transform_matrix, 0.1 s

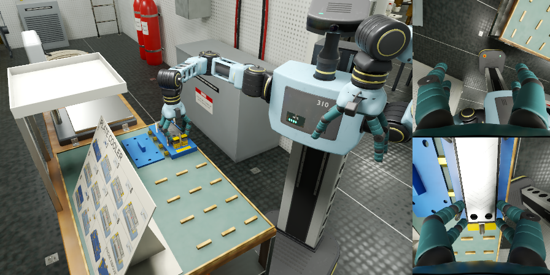R 312 -430 83, 1 7 -100, -93 38 1, 51, tips 19 -34 131, 19 33 131, -19 34 131, -19 -33 131. L 372 175 341, 0 0 -100, 0 -100 0, 112, tips 19 66 131, 19 -66 131, -19 -66 131, -19 66 131. Base. Camera 969 270 710, -63 -53 -56, -63 77 -2
right matrix: -0.377 -0.926 0.012 0.312 -0.924 0.377 0.066 -0.430 -0.065 0.014 -0.998 0.083; gripper: 0.051; thumb: 0.019 -0.034 0.131; index: 0.019 0.033 0.131; middle: -0.019 0.034 0.131; ring: -0.019 -0.033 0.131
left matrix: 1.000 0.000 -0.002 0.372 0.000 -1.000 0.001 0.175 -0.002 -0.001 -1.000 0.341; gripper: 0.112; thumb: 0.019 0.066 0.131; index: 0.019 -0.066 0.131; middle: -0.019 -0.066 0.131; ring: -0.019 0.066 0.131
base: 0.000 0.000 0.000

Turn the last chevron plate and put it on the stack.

right matrix: -0.378 -0.926 -0.008 0.312 -0.926 0.378 -0.006 -0.429 0.009 0.005 -1.000 0.072; gripper: 0.036; thumb: 0.019 -0.024 0.130; index: 0.019 0.017 0.128; middle: -0.019 0.017 0.128; ring: -0.019 -0.017 0.128
left matrix: 1.000 0.000 -0.001 0.372 0.000 -1.000 0.000 0.175 -0.001 0.000 -1.000 0.341
